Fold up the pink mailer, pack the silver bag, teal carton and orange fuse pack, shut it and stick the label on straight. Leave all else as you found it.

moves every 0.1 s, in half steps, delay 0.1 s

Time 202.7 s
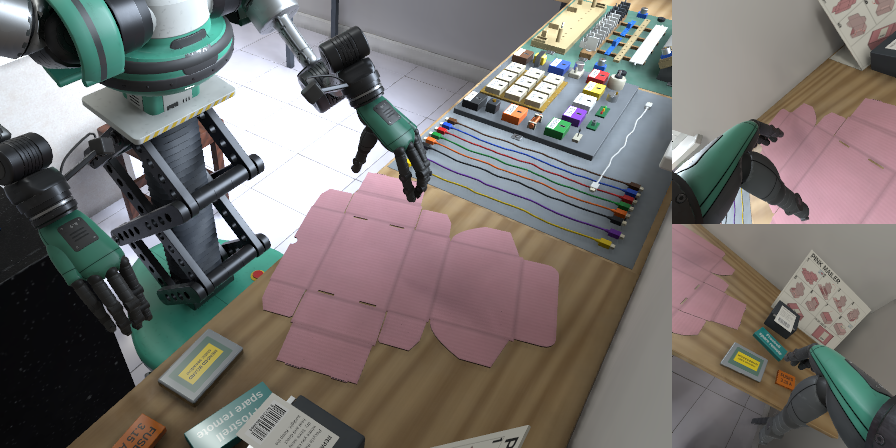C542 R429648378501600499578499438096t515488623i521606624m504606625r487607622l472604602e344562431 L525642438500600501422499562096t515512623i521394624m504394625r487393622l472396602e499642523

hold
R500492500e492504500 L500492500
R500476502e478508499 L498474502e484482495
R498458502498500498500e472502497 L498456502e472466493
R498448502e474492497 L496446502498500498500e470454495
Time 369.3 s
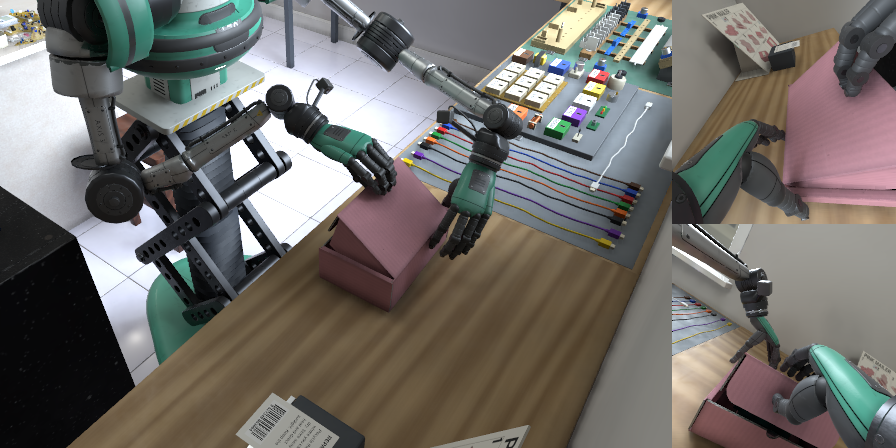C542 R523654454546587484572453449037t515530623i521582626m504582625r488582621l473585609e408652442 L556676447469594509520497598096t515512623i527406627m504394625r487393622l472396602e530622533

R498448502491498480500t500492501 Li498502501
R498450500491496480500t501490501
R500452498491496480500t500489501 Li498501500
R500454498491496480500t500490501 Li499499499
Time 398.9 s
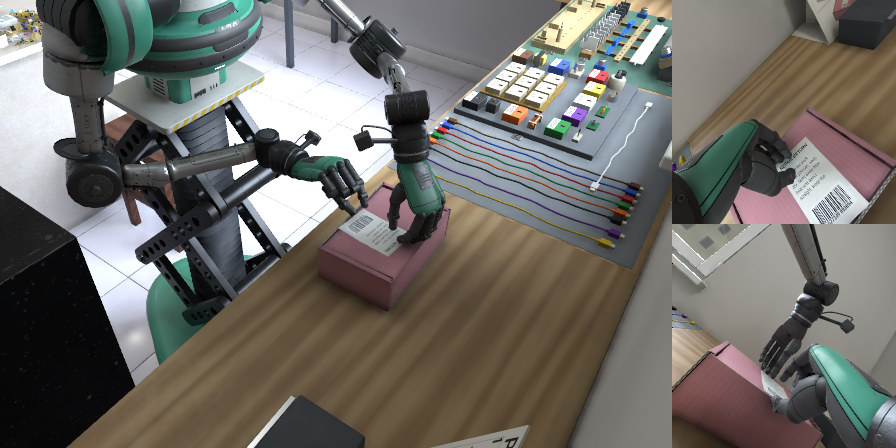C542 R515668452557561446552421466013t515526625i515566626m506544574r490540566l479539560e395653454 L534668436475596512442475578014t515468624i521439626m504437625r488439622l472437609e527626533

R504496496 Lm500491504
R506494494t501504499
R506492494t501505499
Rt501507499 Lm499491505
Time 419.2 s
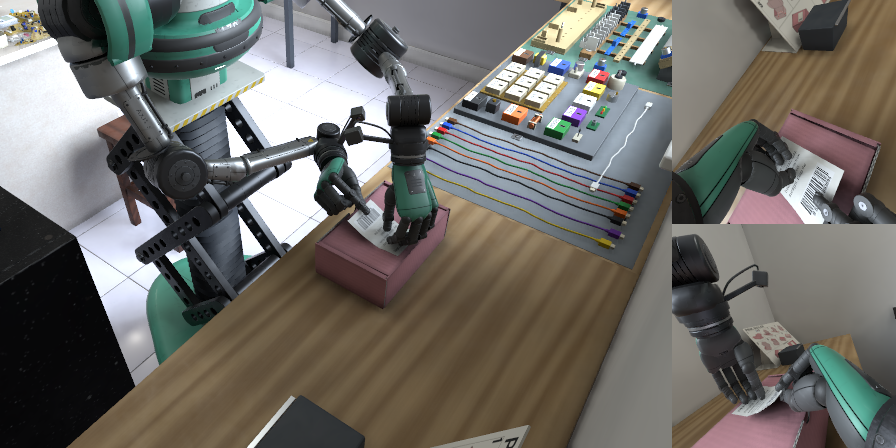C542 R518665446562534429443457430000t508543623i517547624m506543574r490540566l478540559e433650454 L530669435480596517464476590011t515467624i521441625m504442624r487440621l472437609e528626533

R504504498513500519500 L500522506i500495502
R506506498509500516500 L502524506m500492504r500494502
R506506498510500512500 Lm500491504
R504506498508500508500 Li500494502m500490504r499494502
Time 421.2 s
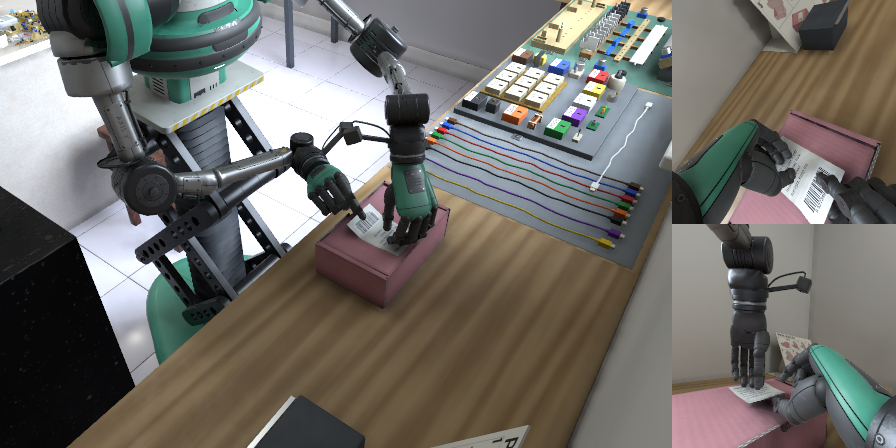C542 R517666444562547437485428432011t514528623i515565626m506543574r490540566l478540559e421651445 L530668435481597517464477590012t515467624i521440625m504441625r488439622l472437609e528625533

Rt504496502
Lm499482506
R502502498t504498501
R500502496
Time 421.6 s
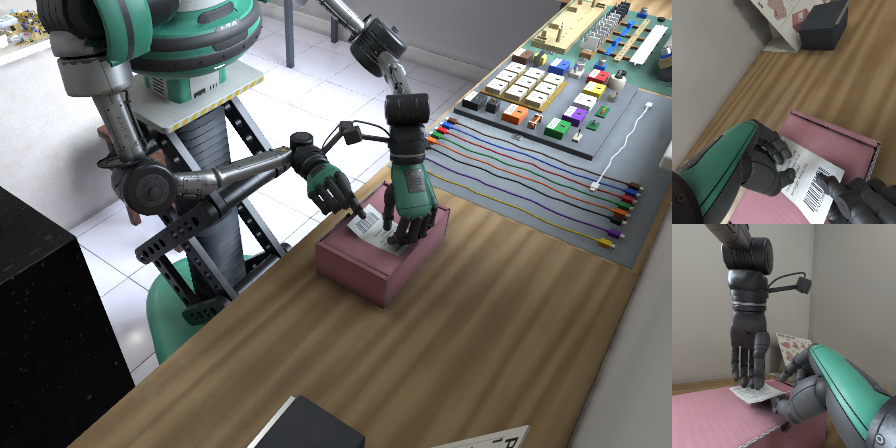C542 R517666444562547437486428432013t515526624i515565626m506543574r490540566l478540559e421651445 L530668435481597517464477590012t515467624i521439625m504441625r488439622l472437609e528625533

R498502496t503499500 Li501491502m499482506
R496502500
R496500502t501501500 Lm499481506r499493502
R496500500t498503500
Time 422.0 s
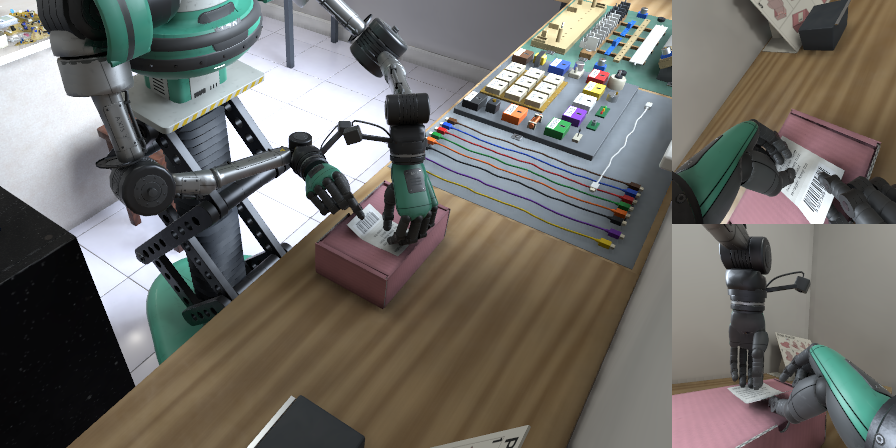C542 R516666444562547437485428432014t518525625i515565626m506543574r490540566l478540559e420651445 L530668435480597517464477590013t515467624i521439625m504440625r488438622l472437609e528625533

R498500498t497503500 Li501492502
Lm499481506
hold
Lm499480506
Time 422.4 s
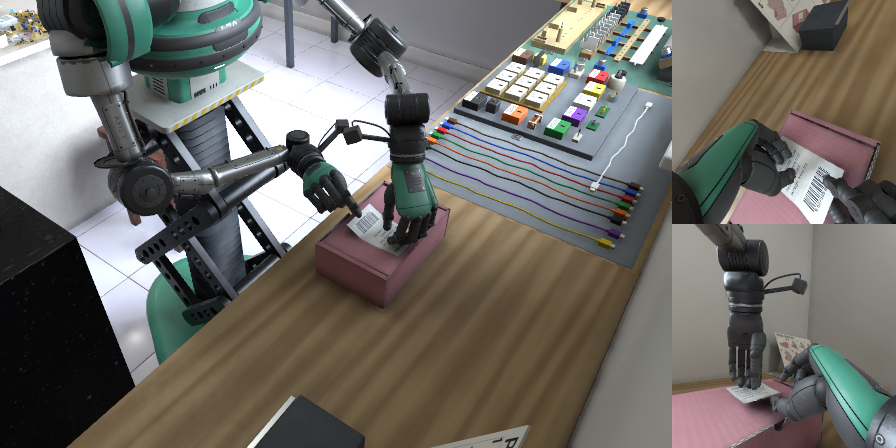C542 R515666445562547437485428432011t516528625i515565626m506543574r490540566l478540559e419652445 L530668435480597517464477590013t515467624i521438625m504440625r487438622l472437609e528626533

hold
Li501493502
hold
R504504496
Lm499479506
hold
Lr499494502
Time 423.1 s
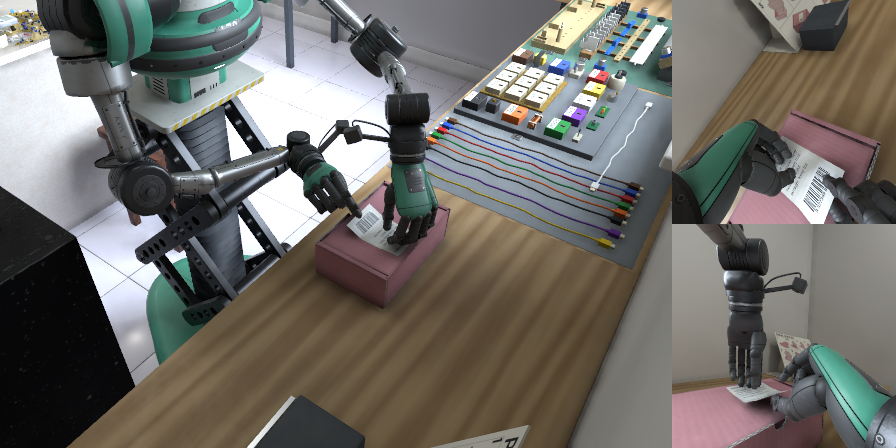C542 R515666445562547437485428432011t515528625i515565626m506543574r490540566l478540559e419652445 L530668435480597517464477590013t515467624i521439626m504440625r487438622l472437609e528626533

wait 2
R500500498 Li501493501m499478506
R494500502
R488500506 Li501494501r500495502
R486500507
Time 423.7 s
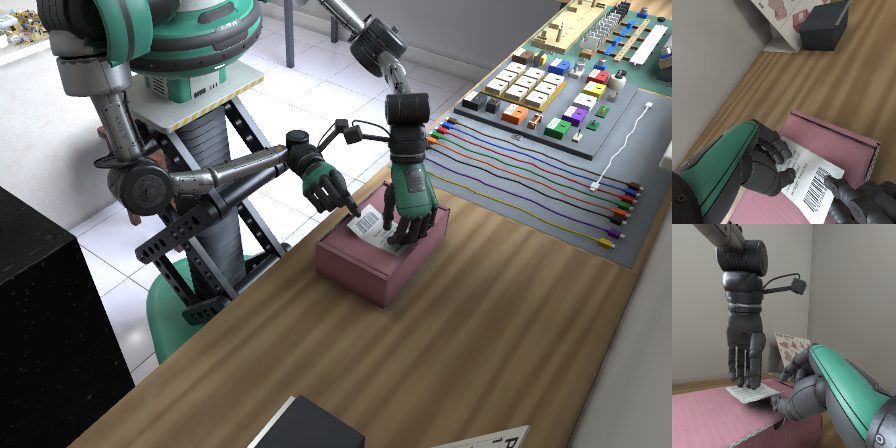C542 R514666445562547437485428432011t515528625i515565626m506543574r490540566l478540559e419652445 L530668435480597517464477590013t515467624i521438625m504440625r487438622l472437609e528626533

R484500509
R482500509 Li500495502m500477506
R482498509
R482498505500498502500t500498500i500502500e476504503
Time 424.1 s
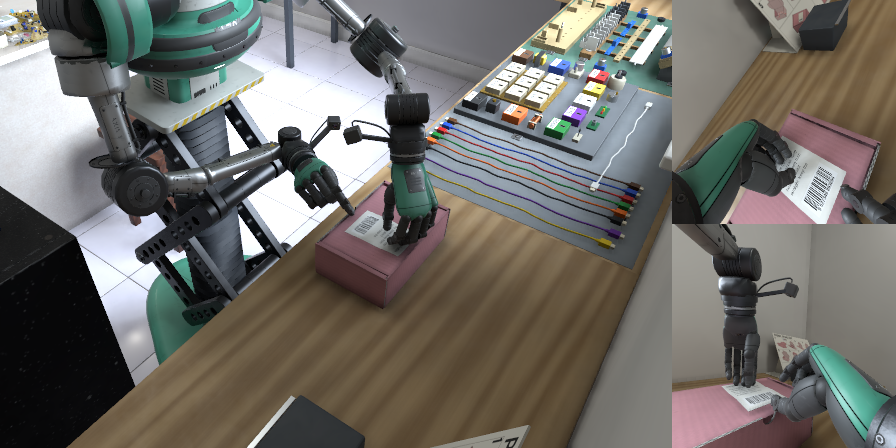C542 R510665448562547437485428432011t515528625i515565626m506543574r490540566l478540559e416652445 L530668435480597517464477590013t515467624i521438625m504440625r488438622l472437609e528625533

R480496497494486510500t500492500i500508500e450502494 Li500495501r500495501
R478494489487474518500t500487500i500513500e435494468
R475494485481472521500 Li500496501m499477506r499496501
R475494485477474519500
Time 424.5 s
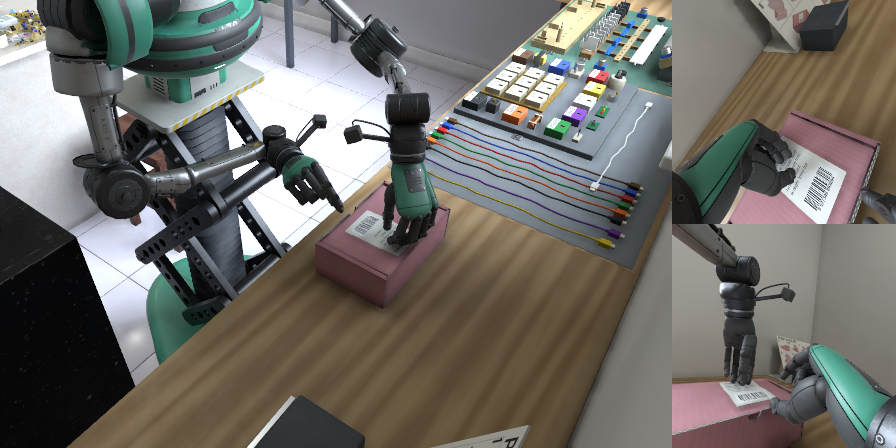C542 R505664448565548441497424435021t515522625i516572626m506543574r490540566l478540559e407652443 L530668435480597517464477590013t515467624i521438626m504439625r488438622l472437609e528626533

R477492483477474517500
R477492481479474519500i500501500
R475494475481474521500 Li500496501
R473494467485478521500t500499500 Lr500497501
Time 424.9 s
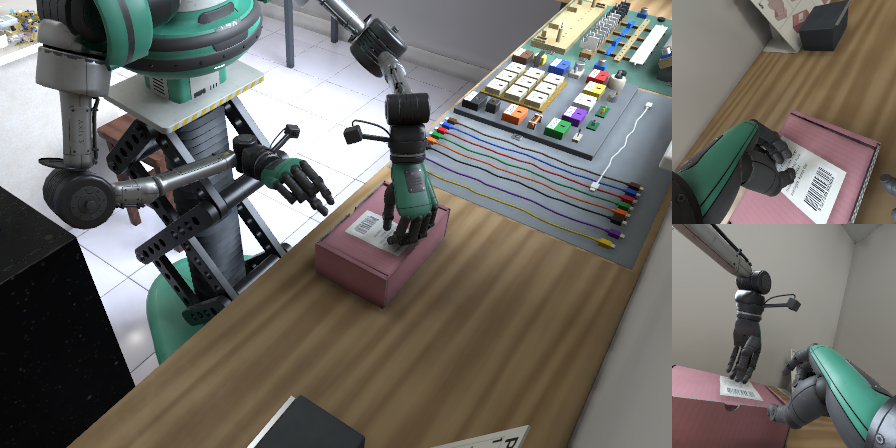C542 R500662445569549446520416450031t515515625i515579626m506543574r490540566l478540559e397646430 L530668435480597517464477590013t515467624i521439626m504439625r487438622l472437609e528626533

R474492449487484518500
R477494431490490512500
R481496415496500506500
R485498407504508502500 Li500497500m499477507r500498501
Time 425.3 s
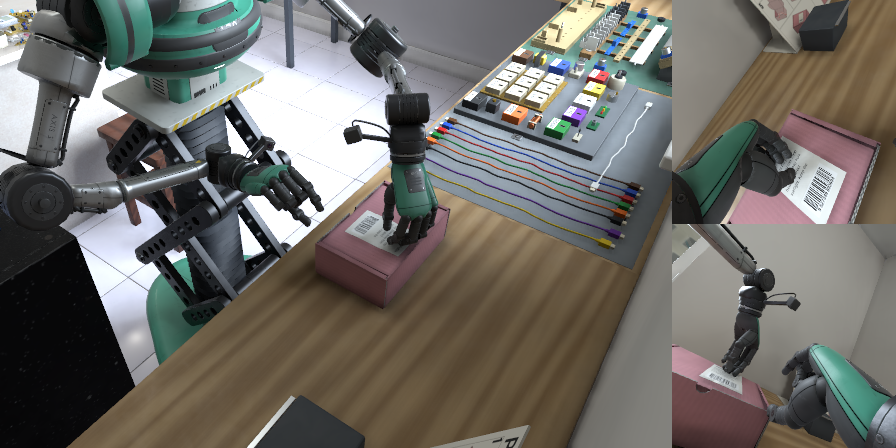C542 R494660436569552450536415462032t515515625i515579626m506543574r490540566l478540559e387636417 L530668435480597517464477590013t515467624i521439626m504439625r487438622l472437609e528626533

R489498406508510502500e481454463
R489498406510510502500 Lm500477507
R487498405510506504500
R487498407510502504500
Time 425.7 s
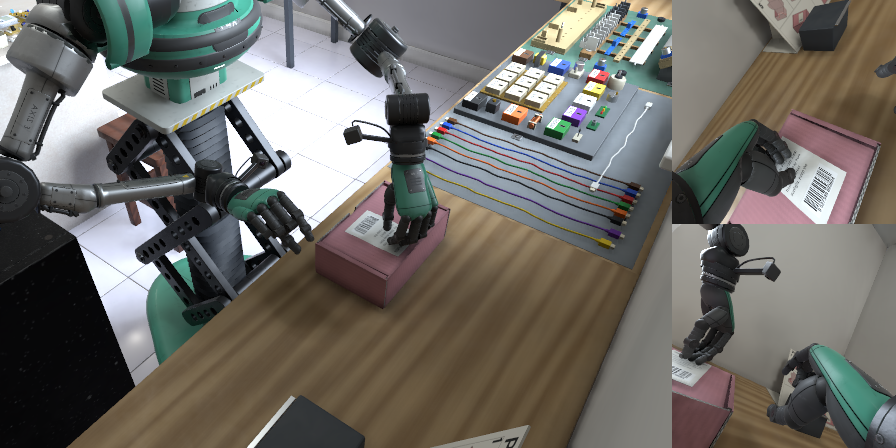C542 R491659419566555448536417458032t515514625i515579626m506543574r490540566l478540559e382625409 L530668435480597517464477590013t515467624i521438625m504440625r487438622l472437609e528626533

R491498424508500504500 Lm499476507
R494500444506500502500 Li501498501
R497502470504500502500 Lr500498501
hold
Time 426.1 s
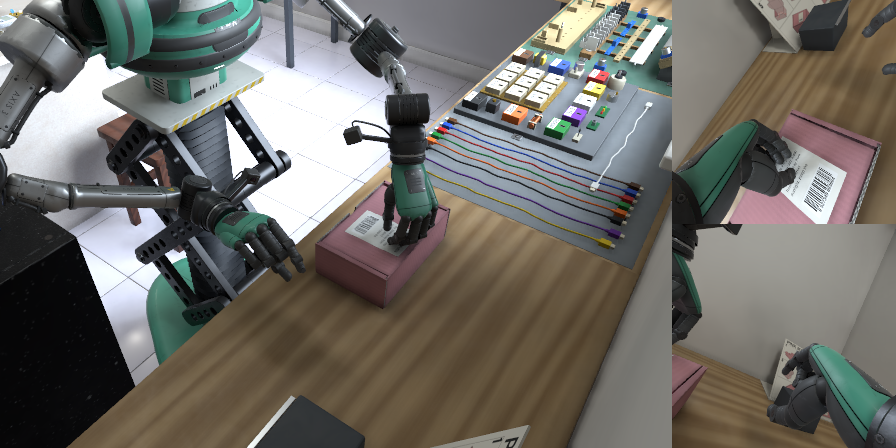C542 R488659400564560451537421452032t515514625i515579626m506543574r490540566l478540559e377615404 L530668435480597517464477590013t515467624i521438625m504440625r488438622l472437609e528626533

Li500498501m499475507
hold
Li500499501
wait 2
Lr499498501
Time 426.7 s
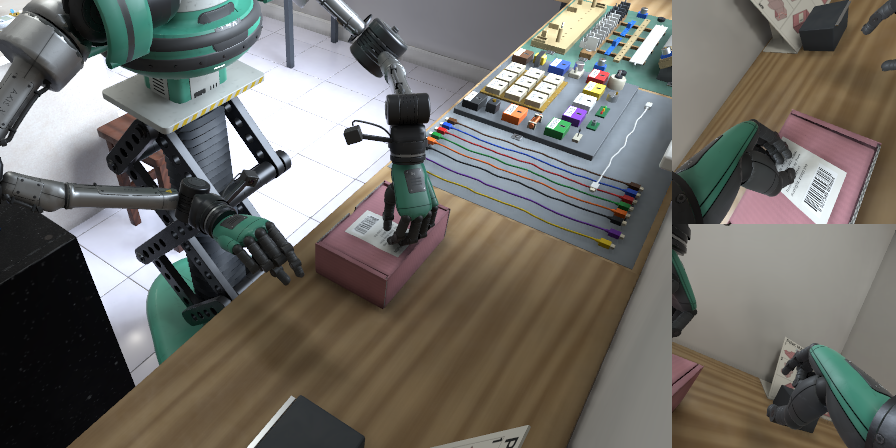C542 R488659399563560452538421451032t515514625i515579626m506543574r490540566l478540559e377614403 L530668435480597517464477590013t515467624i521439626m504440625r487438622l472437609e528626533

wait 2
L500506506
L500488504i500498500m499475507r500499500
L496486488502492504500i500500499
L491494476500486502500i500501499r501502499
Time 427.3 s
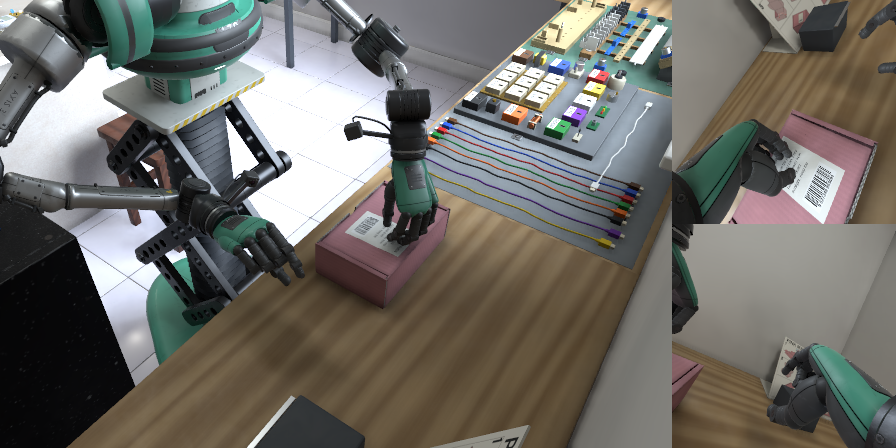C542 R488659399563560452538421451032t515514625i515579626m506543574r490540566l478540559e377614403 L530666435479596518463476590020t515467624i521438626m503427630r487437622l472437609e528625533

L489514480500488502500m500492501
L492530490500494502500i500501500m500496500
L494534498502498502500m501498500
R502502500 L494532502m501497501
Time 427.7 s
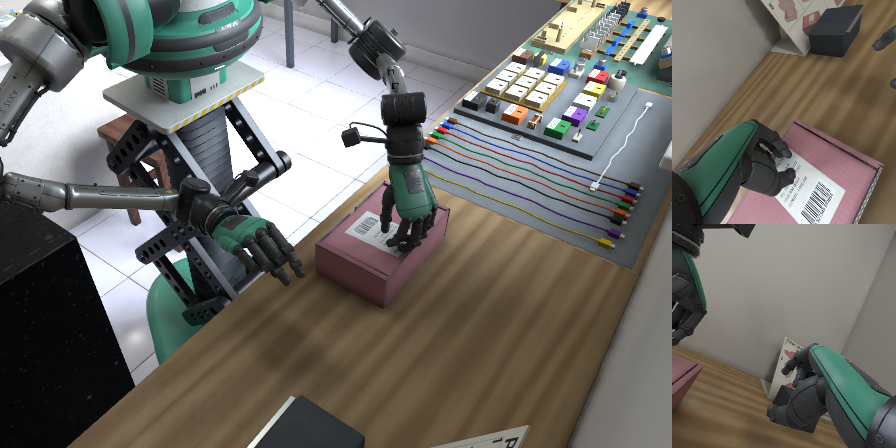C542 R488659399563560452538421451032t515514625i515579626m506543574r490540566l478540559e377614403 L529666431479597515457477587019t515468624i521439625m503427628r488439622l472437609e527625529

L494516506m501498501
L490498510504498504500m501499502
L471494523504492504500m501500502
L455498534502486502500m501503501
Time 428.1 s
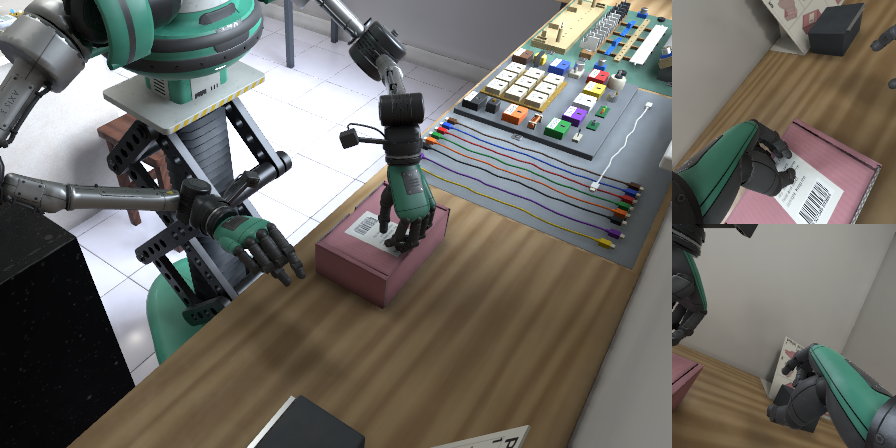C542 R488659399563561452538421451032t515514625i515579626m506543574r490540566l478540559e377614403 L528666432478596515456476586019t515468624i521439625m504427629r488439622l472437609e526626529

L461512529500488502500m500509498
L479526515500492502500m500510496
L492526506
L498518502m500503499
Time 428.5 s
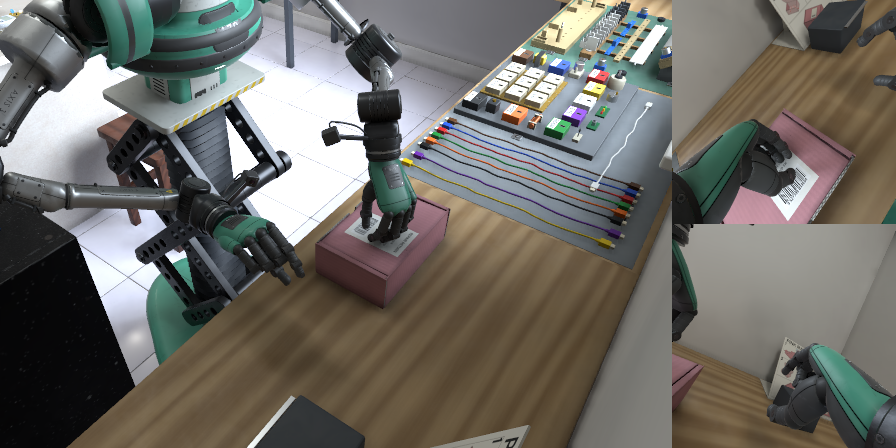C542 R488659399563560452538421451032t515514625i515579626m506543574r490540566l478540559e377614403 L521668436476596513449476583013t515468624i521439625m504440625r488439622l472437609e525629534

L498500504
L500486508
L517480523502496500500m499499501e515490521
L533488539500492500500m500499500
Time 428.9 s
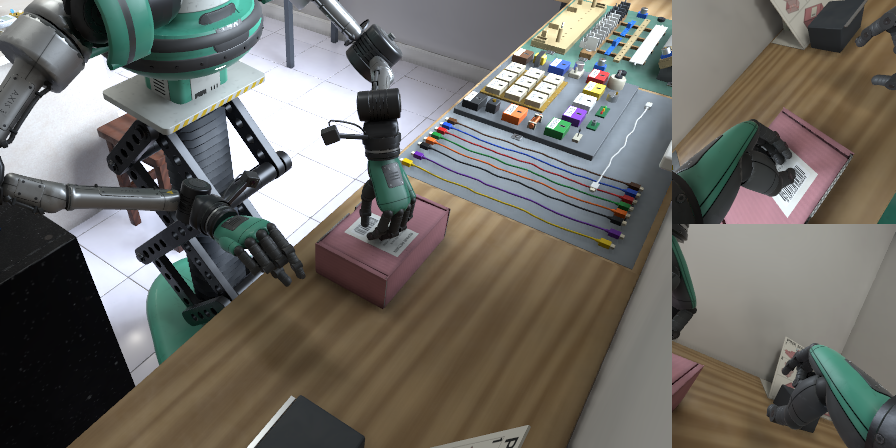C542 R488659399563560452538421451032t515514625i515579626m506543574r490540566l478540559e377614403 L521667437476596514449475582012t515467624i521440625m504440625r488439622l472437609e525629535

L527508535500492500500
L513526519m500499500
L504526506
hold
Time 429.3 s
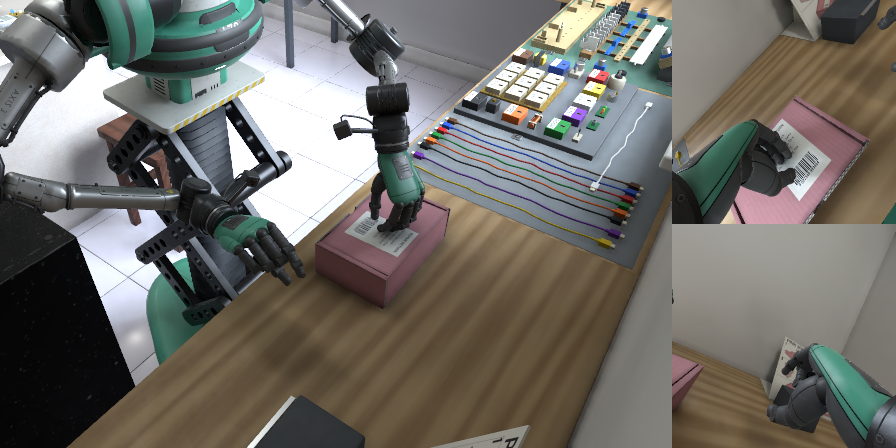C542 R488659399563560452538421451032t515514625i515579626m506543574r490540566l478540559e377614403 L526669443476596512445476580011t515467624i521440625m504441624r488440621l472437609e527629541

L500500502
L496486506i500498501m500497502r499498501
L475482519m500497502
L457488534m500499500
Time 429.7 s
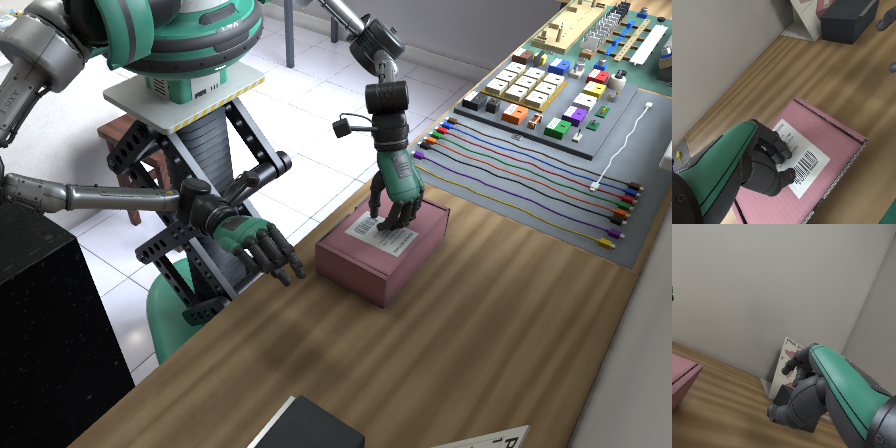C542 R488659399563561452538421451032t515514625i515579626m506543574r490540566l478540559e377614403 L525667444476596513445475580013t515467624i521439626m504439625r487439622l472437609e527629541

L461510531
L477526515m500501499
L492526504
Lr501500500
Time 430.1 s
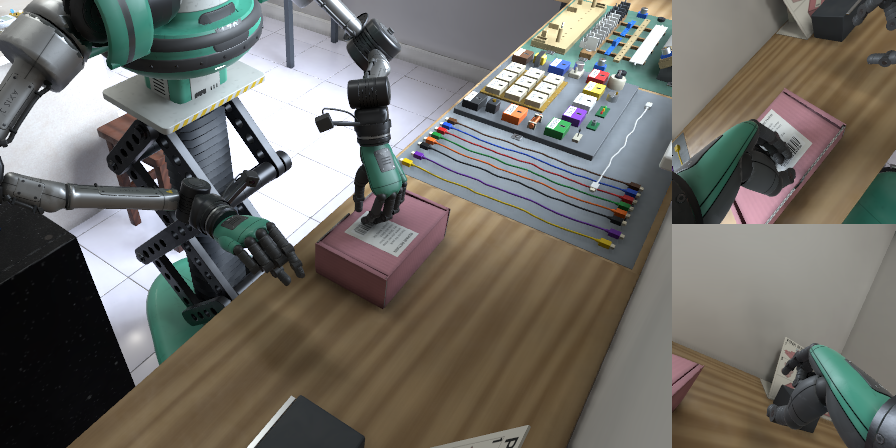C542 R488659399563560452538421451032t515514625i515579626m506543574r490540566l478540559e377614403 L518669449476596512445476580012t515467624i521440625m504440624r487439622l472437609e526631546

L498500502502500502500i500499500
L494486500i500498500m500498501
L483482479m500498501r500499500
L471488459m500499501
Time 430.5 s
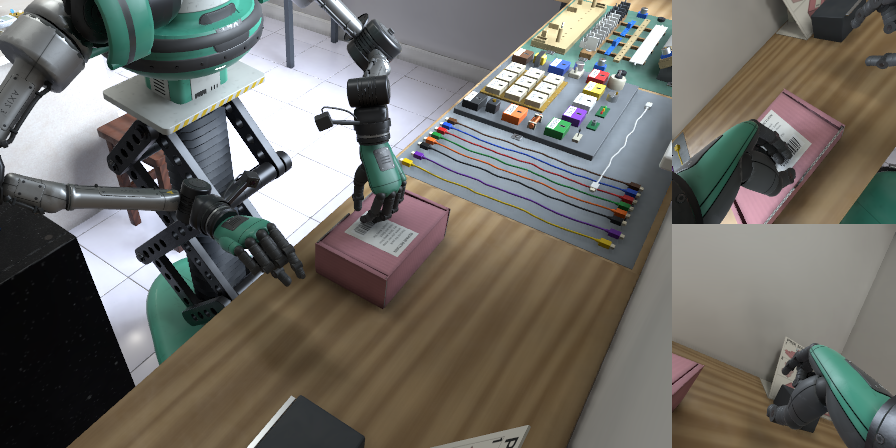C542 R488659399563560452538421451032t515514625i515579626m506543574r490540566l478540559e377614403 L517667448475596513445475580013t515467624i521439625m504439625r488439622l472437609e526631546

L473508463
L485524479
L496524494
L498518502
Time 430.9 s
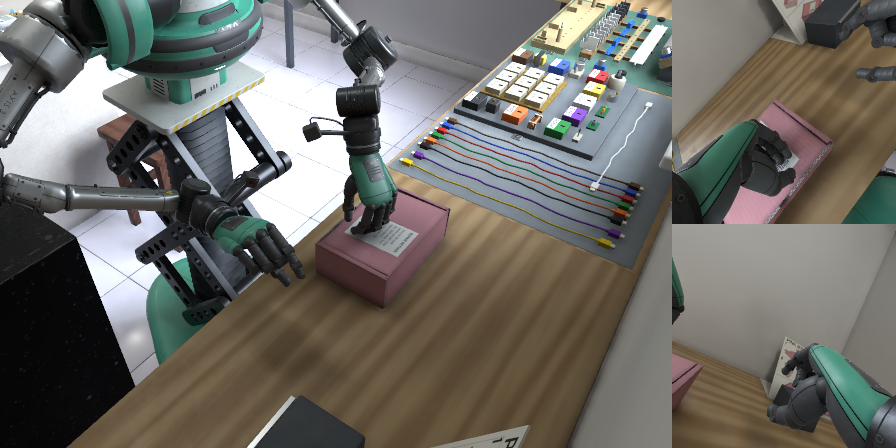C542 R488659399563560452538421451032t515514625i515579626m506543574r490540566l478540559e377614403 L513669442476596513445475580012t515467624i521440625m504441624r488439621l472437609e524632539

Li500499501
Lm500496502
L498516504i500498501
Lm500495502r499497501
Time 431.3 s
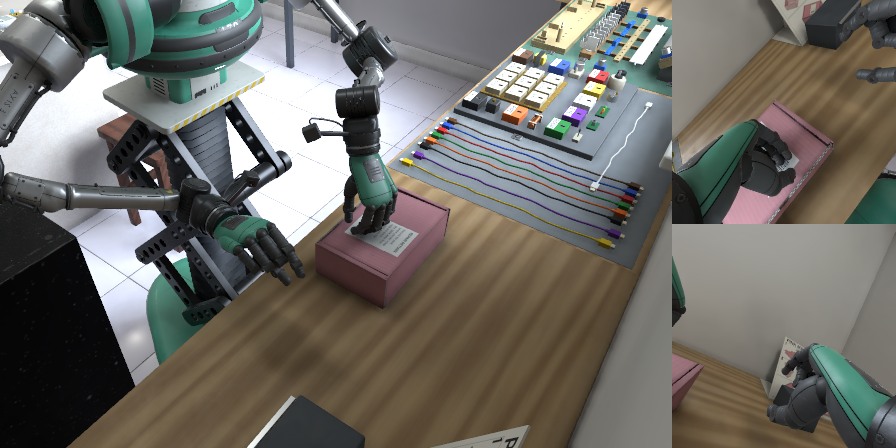C542 R488659399563560452538421451032t515514625i515579626m506543574r490540566l478540559e377614403 L513669441476596512445476580010t515467624i521441625m504442624r488440621l472437609e523632539

L498512504i500496501m500494502r499497502
L498496504i500496502m500493503r499496502
L502476506t500503500i500493502m500490503r500493502l500497500e512488500
L517450515498500500500t500509500i500489500m500484502r500492500l500491500
L537436529496500498500t500514500i500487499m500486499r501490499l499486500
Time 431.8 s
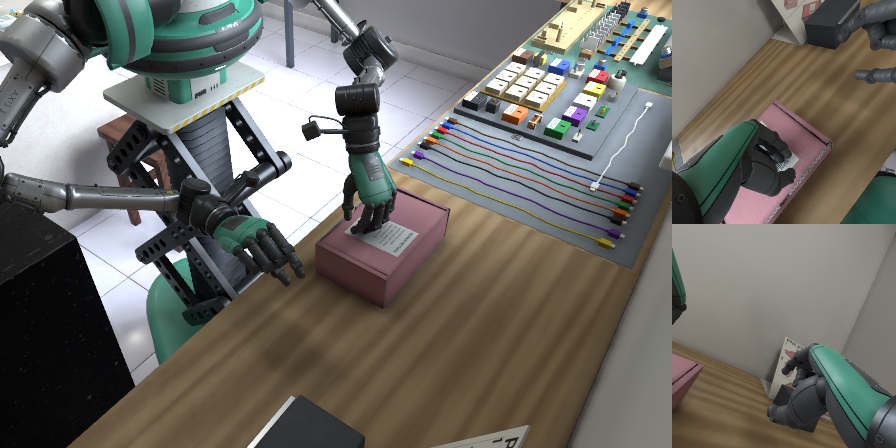C542 R488659399563560452538421451032t515514625i515579626m506543574r490540566l478540559e377614403 L513668442476596513445475580014t515467624i521438626m504438626r487438622l472437609e524631538

L558452548494500496500t500517500i500485499m500487499r500485499l500485500
L576474559494500494500t500518500i500484500m500487499r500487500l500483500
L584488563492502492500t500516500i500486500m500488500r500483500l501488500
L584490563492502492500
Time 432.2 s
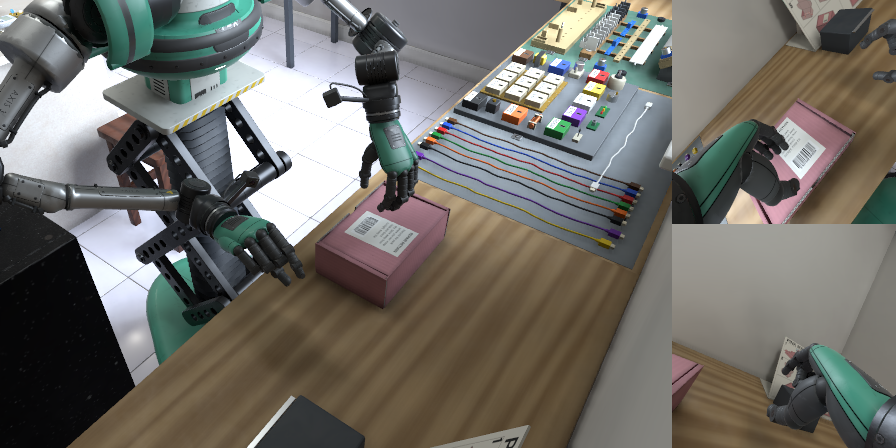C542 R488659399563560452538421451032t515514625i515579626m506543574r490540566l478540559e377614403 L525657451479597509444480581050t515485624i521420626m504419626r487421622l472418610e529627549

L584492565492500492500
L584492565492500494500l500497499
L584492565492500494500
L584490563492500492500e501462572
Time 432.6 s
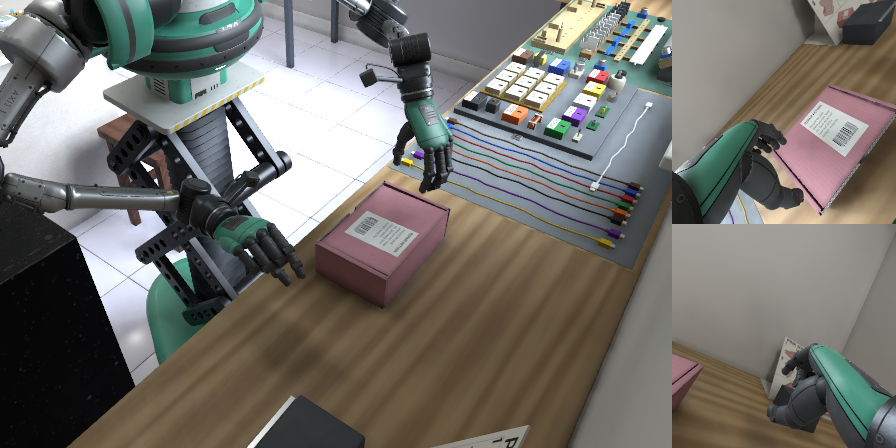C542 R488659399563560452538421451032t515514625i515579626m506543574r490540566l478540559e377614403 L543656465485599503444489582069t515496624i521411626m504411626r488410622l473411609e531623566

L584492563492502492500
L582492561494502492500
L566494550494500494500
L549494536
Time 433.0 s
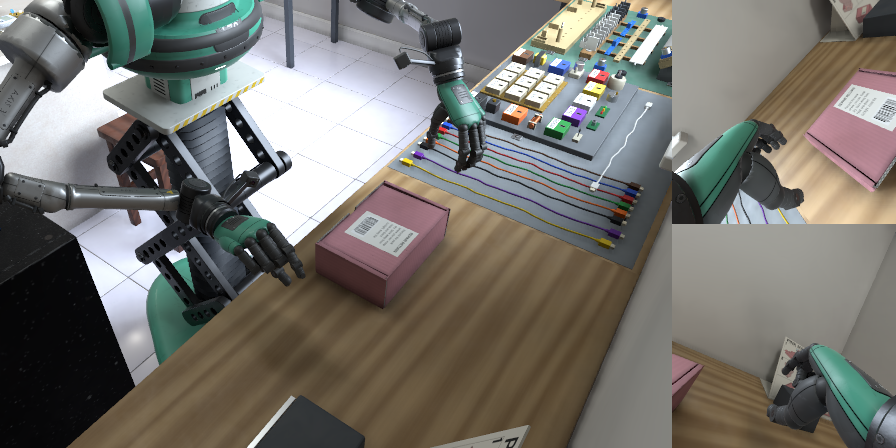C542 R488659399563560452538421451032t515514625i515579626m506543574r490540566l478540559e377614403 L561654478490600498444496583070t515496624i521411626m504411626r488410622l473408608e530615581

L525496519498500498500
hold
L500500500
hold
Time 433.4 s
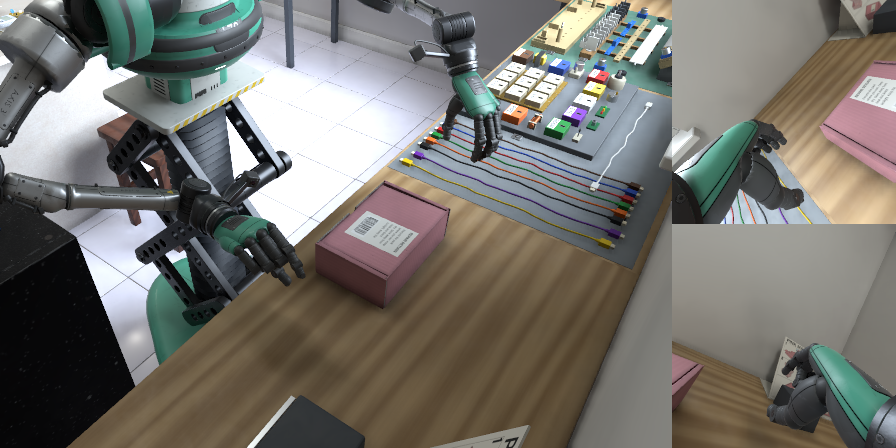C542 R488659399563560452538421451032t515514625i515579626m506543574r490540566l478540559e377614403 L567653483492600496444499583070t515496624i521411626m504411626r488410622l472408608e530612585

hold
hold
hold
hold
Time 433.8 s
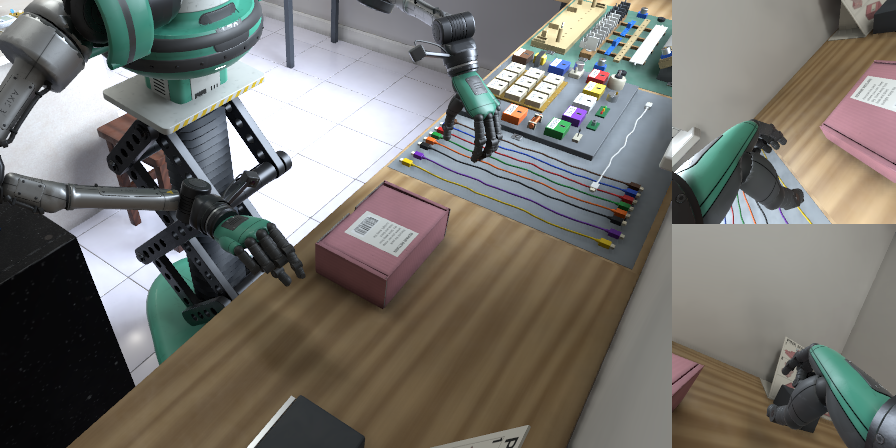C542 R488659399563560452538421451032t515514625i515579626m506543574r490540566l478540559e377614403 L568653483492600496444499583070t515496624i521411626m504411626r488410622l472408608e530612585

hold
hold
hold
hold
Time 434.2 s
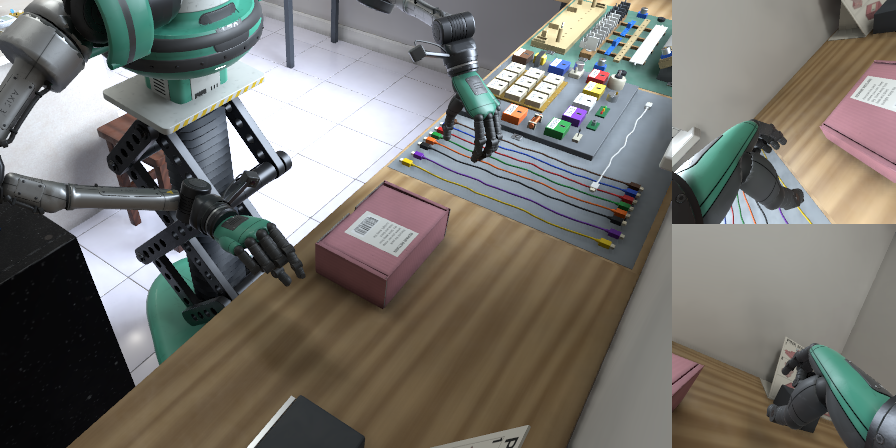C542 R488659399563560452538421451032t515514625i515579626m506543574r490540566l478540559e377614403 L567653483492600496444499583070t515496624i521411626m504411626r488410622l472408608e530612585

done
